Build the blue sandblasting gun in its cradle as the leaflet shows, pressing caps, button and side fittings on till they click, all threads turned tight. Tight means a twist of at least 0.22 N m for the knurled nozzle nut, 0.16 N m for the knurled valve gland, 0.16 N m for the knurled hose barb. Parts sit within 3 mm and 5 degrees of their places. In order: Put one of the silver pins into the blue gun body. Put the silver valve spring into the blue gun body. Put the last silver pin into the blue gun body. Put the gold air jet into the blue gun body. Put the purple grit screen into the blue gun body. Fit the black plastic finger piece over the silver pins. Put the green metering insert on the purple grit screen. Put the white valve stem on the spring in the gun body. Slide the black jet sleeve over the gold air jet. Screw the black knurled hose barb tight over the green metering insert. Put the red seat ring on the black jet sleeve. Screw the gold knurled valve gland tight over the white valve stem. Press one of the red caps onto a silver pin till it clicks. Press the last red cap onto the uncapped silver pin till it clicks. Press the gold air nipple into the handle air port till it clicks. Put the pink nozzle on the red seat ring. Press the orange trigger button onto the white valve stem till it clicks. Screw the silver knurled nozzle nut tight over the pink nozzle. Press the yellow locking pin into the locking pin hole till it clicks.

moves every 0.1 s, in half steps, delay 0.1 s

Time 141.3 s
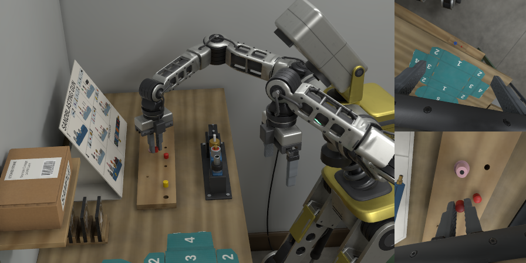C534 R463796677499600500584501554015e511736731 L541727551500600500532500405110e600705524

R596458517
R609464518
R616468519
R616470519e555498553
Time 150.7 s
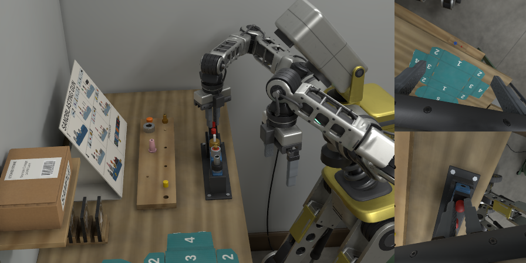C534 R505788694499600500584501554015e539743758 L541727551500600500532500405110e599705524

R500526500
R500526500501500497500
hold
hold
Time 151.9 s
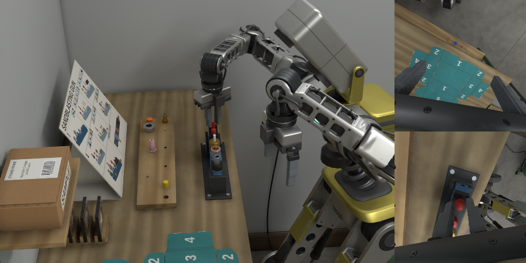C534 R505785695500600500584500554022e539742757 L541727551500600500532500405110e599705524

R471474528512494511500
R454490543518492517500
R434512563525488524500
R419530578531486530500
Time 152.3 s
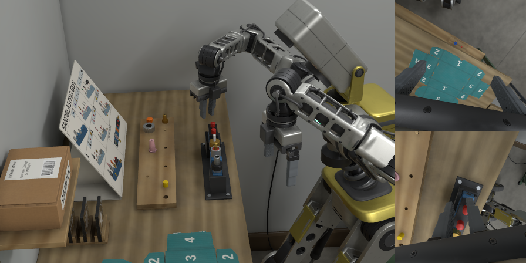C534 R497781702490599510582503558022e539742757 L541727551500600500532500405110e599705524

R412538585536484531500
R410538586536486531500
R412538582536486531500
R418536576535486530500
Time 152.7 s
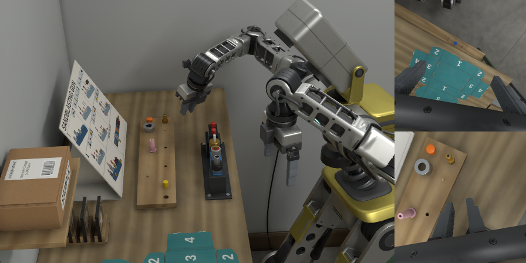C534 R479789719467589531574504567022e542745759 L541727551500600500532500405110e599705524

R430530566532488525500
R443524553526492519500
R460516537519494514500
R475510523513496509500
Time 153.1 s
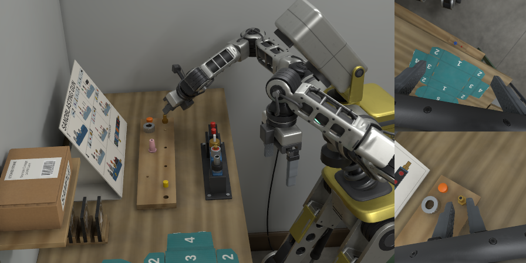C534 R465795732451574546569501573022e541746759 L541727551500600500532500405110e599705524

R488504510506498506500
hold
hold
hold
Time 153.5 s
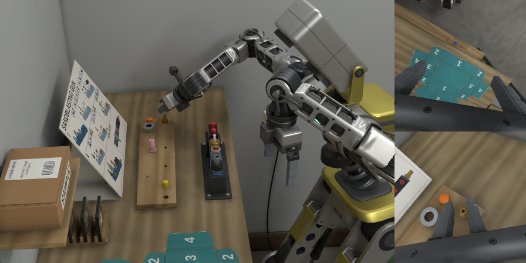C534 R463796734448570548568500574022e541746759 L541727551500600500532500405110e599705524

R501514502
R499526503
R499530503
R500526500
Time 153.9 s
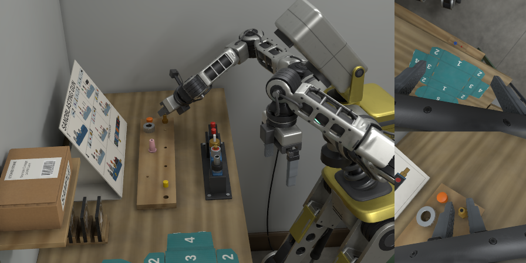C534 R462799734448570548568500574022e541747758 L541727551500600500532500405110e599705524

R502520499
R500512500
R500506500
R500502500499500498479
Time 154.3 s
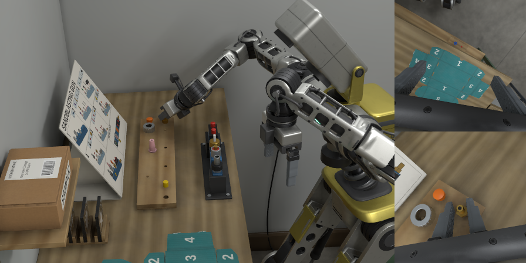C534 R463803734448570548568500574022e540747758 L541727551500600500532500405110e599705524

hold
R500500500
hold
hold
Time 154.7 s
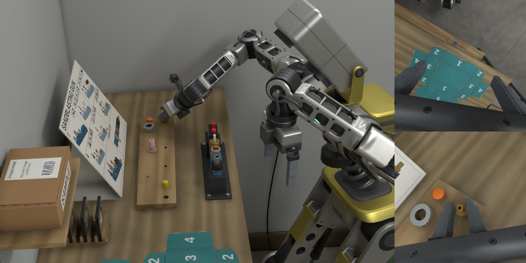C534 R463803734448571548568500574021e540747758 L541727551500600500532500405110e599705524

hold
R500498500
R500490500
R500476500
R502454499
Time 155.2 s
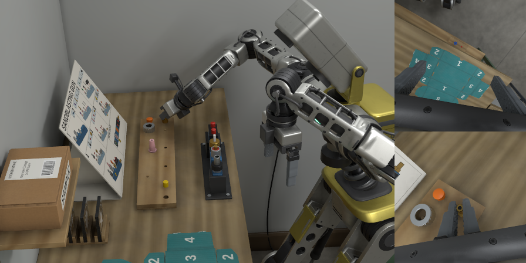C534 R463802734448571548568500574010e541747758 L541727551500600500532500405110e599705524

R505438497496502500500
R515440490480504498500
R528454485463508495500
R548478474445512492500
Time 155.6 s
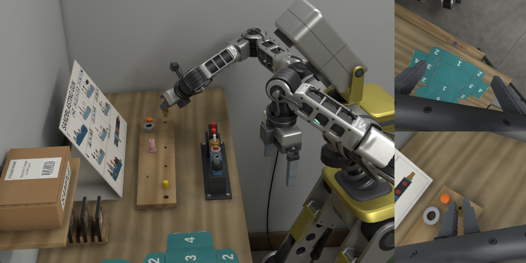C534 R464791733449574544569504573010e544746760 L541727551500600500532500405110e599705524

R561500466430516487500
R566512463423520483500
R569516459421522477500e565522513
R573516458421526469500e560528509
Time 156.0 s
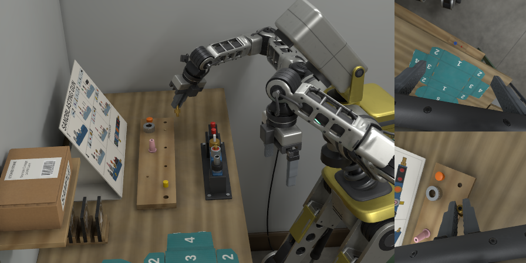C534 R476789727460591510577528557010e556748764 L541727551500600500532500405110e599705524

R576514456421526462500e555528505
R579514457424524456500e549522502
R577510458428522451500e540518500
R570508465438520452500e532518498
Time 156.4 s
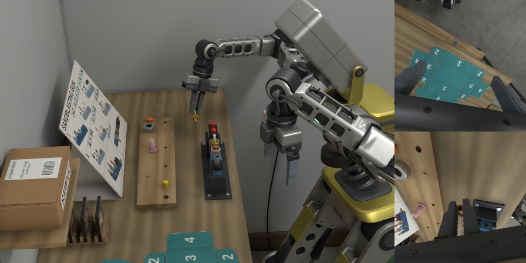C534 R494793717485589457595526520010e570754765 L541727551500600500532500405110e599705524

R557504471449516457500
R539502480465510468500
R524502489480504480500
R511500495492502491500
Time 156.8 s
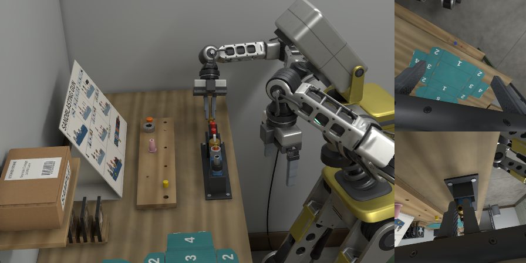C534 R505793711502572431600502505010e574756765 L541727551500600500532500405110e599705524

hold
hold
hold
R499516498
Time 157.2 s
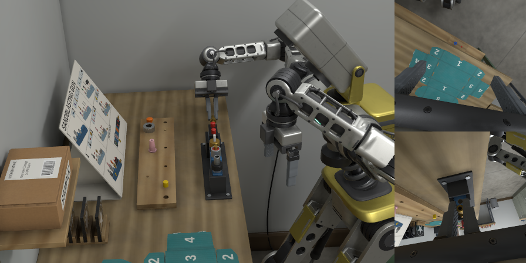C534 R505793711503571430600500504010e574756765 L541727551500600500532500405110e599705524

R497530495498500501500
R494536494
R496532493
R498520489
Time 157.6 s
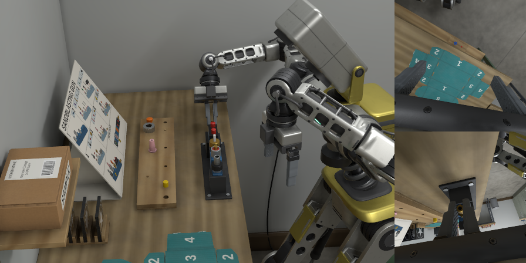C534 R505800710503570429600500504010e573755765 L541727551500600500532500405110e599705524

R499506487
R500500486
R502500485
R501500490
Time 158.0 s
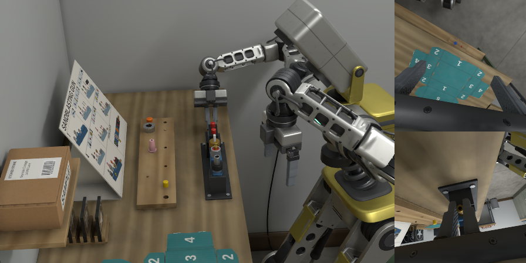C534 R505801707503570429600501504010e572755765 L541727551500600500532500405110e599705524

hold
hold
hold
R501500494e502510499
R501500487e497504499
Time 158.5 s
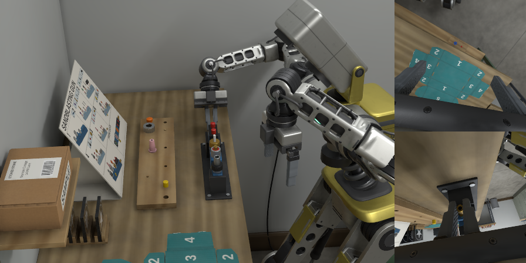C534 R505801706503570429600501504010e572756765 L541727551500600500532500405110e599705524

R500502481e493500500
R499506477
R501508471
R502510466
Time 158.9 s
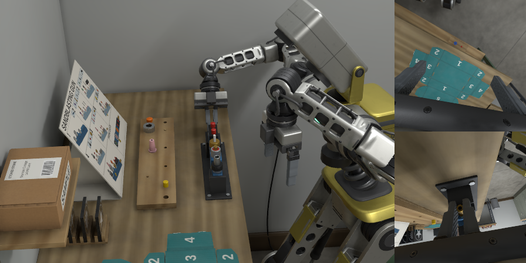C534 R505801705502570429600501504010e572755765 L541727551500600500532500405110e599705524

R502510466
hold
hold
R501506487
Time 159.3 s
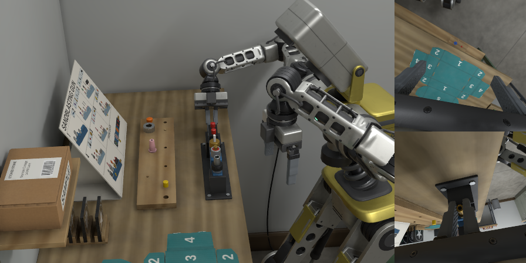C534 R505801704502571430600501503010e572755765 L541727552500600500532500405110e599705524

R501502502
R500500504
R500500504
R500500504 L499498503
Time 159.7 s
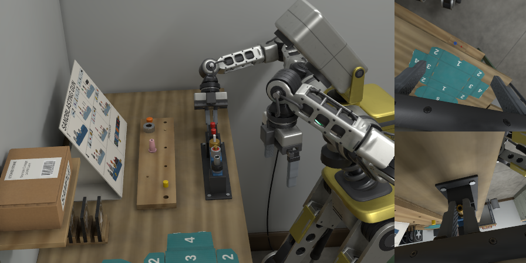C534 R505801704502571430600501504010e572755765 L541727550500600500532500405110e600705524

L499500503
hold
R500500504499500498510
R501502502 L500500500
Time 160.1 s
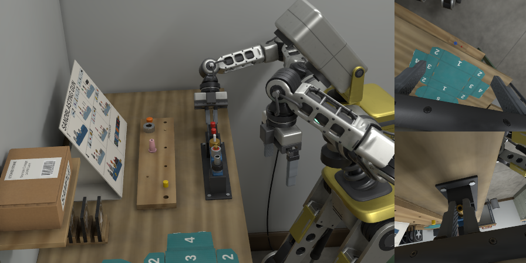C534 R505801705503571429600500504020e572755765 L541727551500600500532500405110e599705524

R501500497 L501500497
R500500496 L501500497
hold
R499498503
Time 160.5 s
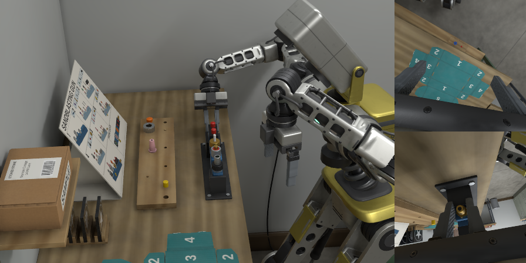C534 R505801704503571429600500504020e572755765 L541727551500600500532500405110e599705524

R499494506
R499480510
R500464512e509510499
R491452508504498502500
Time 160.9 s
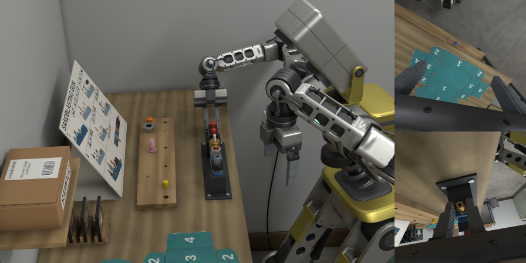C534 R505797706503571429600500504020e572756765 L541727551500600500532500405110e599705524

R477448501510494505507
R458460489518490510500
R439480479526486512500
R425500472535482514500
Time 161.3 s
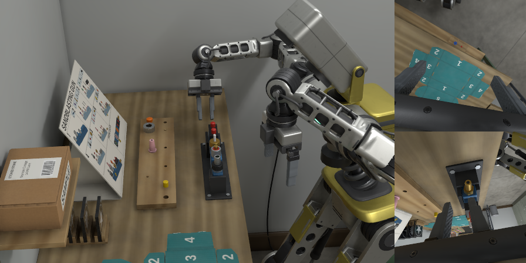C534 R497789705503579439599505511027e562752765 L541727551500600500532500405110e599705524

R416510468538478516500
R413514468538476516500
R411514469539476513500
R409516468542474511500
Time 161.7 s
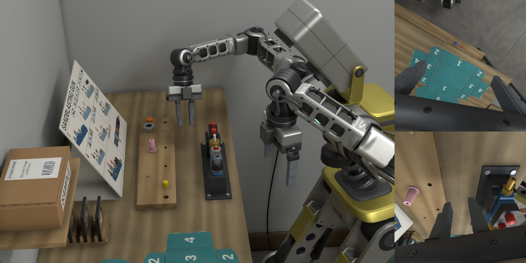C534 R481791699502592460596509528027e544745760 L541727551500600500532500405110e599705524

R406516467544472510500e389456419
R411512469540474508500
R425506475533478507500
R447508484525484506500
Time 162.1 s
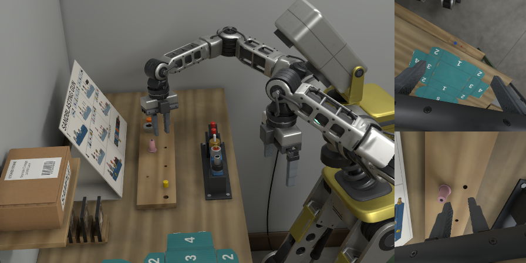C534 R460794691501600492587503549027e517736739 L541727551500600500532500405110e599705524

R467506493517490504500
R483502496508494502500
hold
hold
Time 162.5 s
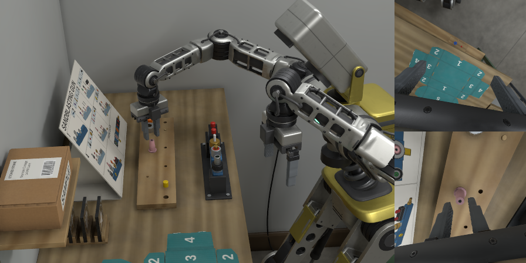C534 R456794690500600500584500554027e513735733 L541727551500600500532500405110e599705524

R500500500
hold
R500504500
R500516500
R499528503
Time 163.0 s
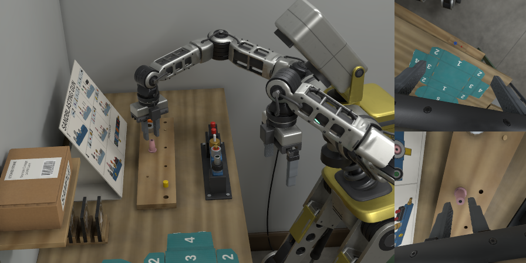C534 R455796690500600500584500554027e513735734 L541727551500600500532500405110e599705524

R498532501
R500532500
R500532500
R501530502
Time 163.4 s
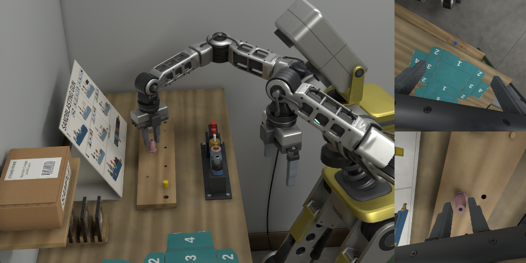C534 R455803690500600500584500554027e512738733 L541727551500600500532500405110e599705524

R500524500
R500514500
hold
R500500500500500500487
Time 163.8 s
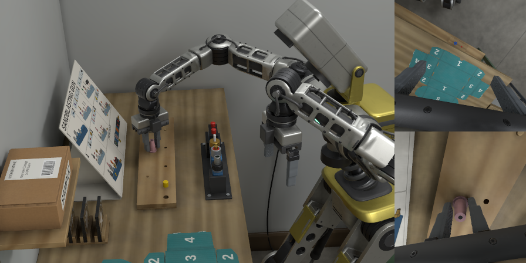C534 R455806690500600500584500554027e512739733 L541727551500600500532500405110e599705524

R500500500
hold
hold
R500498500
R500488500500500500495
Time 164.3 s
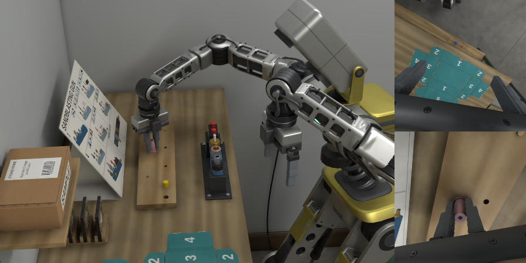C534 R455806690500600500584500554018e512739733 L541727551500600500532500405110e599705524

R502474499
R505454497
R512440492
R530436481
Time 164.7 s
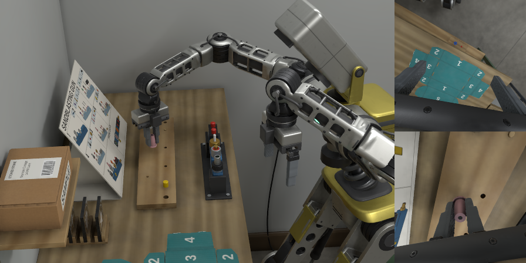C534 R457797689500600500584500554018e513736734 L541727551500600500532500405110e599705524

R552440467
R576452452
R595462440e514478510
R607468434e509476504
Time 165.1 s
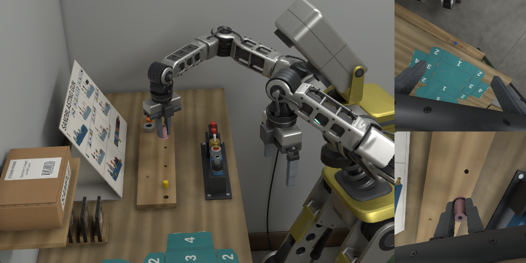C534 R471787680499600500584501554018e516732737 L541727551500600500532500405110e599705524

R612470431
R611472429
R605474433
R591476442
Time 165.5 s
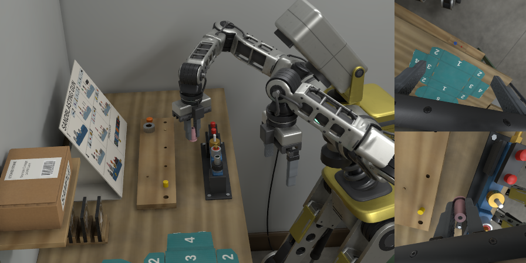C534 R495780666499600500584501554018e516727735 L541727551500600500532500405110e599705524

R574480453
R551488465
R531494478
R514496491
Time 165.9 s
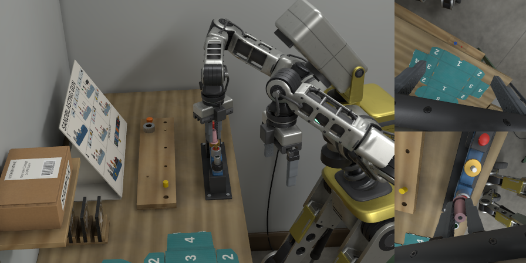C534 R506777658500600500584500554018e513724730 L541727551500600500532500405110e599705524

hold
R500500500
hold
R500502500
R498508501
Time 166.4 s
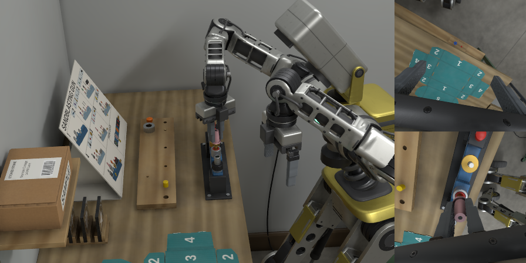C534 R507777658500600500584500554018e513724730 L541727551500600500532500405110e599705524

R499514503
R501516502
R500514500e500498500
R500512500
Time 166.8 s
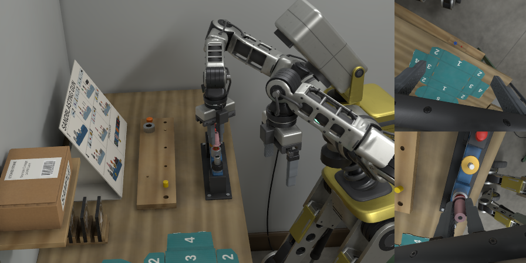C534 R507780658500600500584500554018e513725730 L541727551500600500532500405110e599705524

R500510500
R500506500
hold
hold
